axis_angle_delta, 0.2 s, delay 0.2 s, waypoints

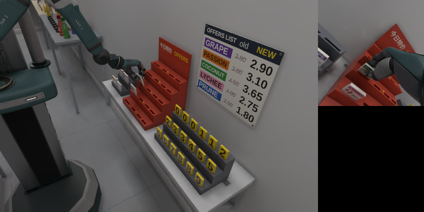R 93 601 158, 8 37 -93, 0 93 37, 4, tips 15 37 124, 24 55 125, 6 56 125. Base. Camera 972 178 688, -68 43 -60, 52 86 2

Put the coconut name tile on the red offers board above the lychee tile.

position: 0.4 0.7 -1.0; rotation: 0.40 0.71 -0.58 3.7; gripper: 0.0; thumb: 0.1 1.1 -0.4; index: -0.1 -0.4 -0.2; middle: 0.0 -0.4 -0.1
base: 0.0 0.0 0.0
